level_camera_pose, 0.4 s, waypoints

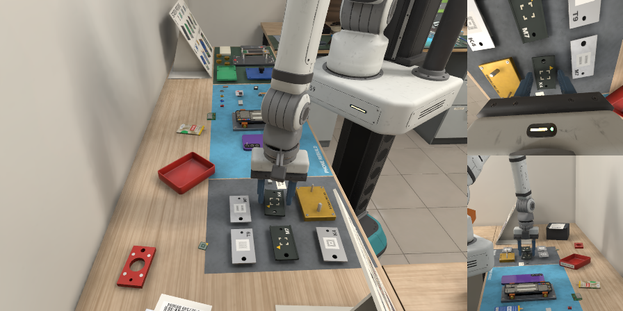R 92 455 454, 1 100 1, -100 0 9, 51. Base. Camera 1261, 0 60 80, 100 0 0
R523614364501600501400500509051 B500500500

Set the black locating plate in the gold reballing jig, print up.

R523615363500600501400500509036
